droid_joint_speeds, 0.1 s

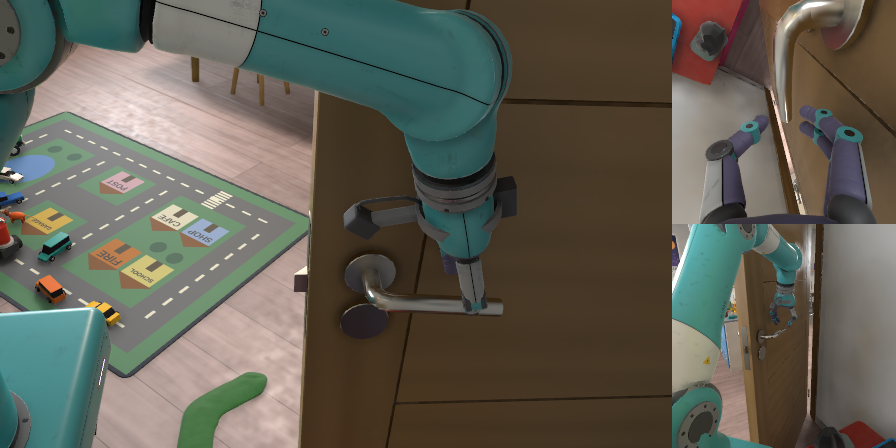R joints 7 26 80 -3 71 -116, 519 26 433, 31 18 -93, 7 97 21, 31, tips 0 -23 122, 10 22 123, -10 22 123. Torso joints 514. Camera 316 -370 789, 16 80 -58, 99 -15 6

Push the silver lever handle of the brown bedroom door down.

[-0.08, 0.17, 0.02, 0.09, -0.25, 0.11, 0.70, 0.000, 0.000, 0.000, 0.000, 0.000, 0.000, 0.000, 0.000, 0.000, 0.000]
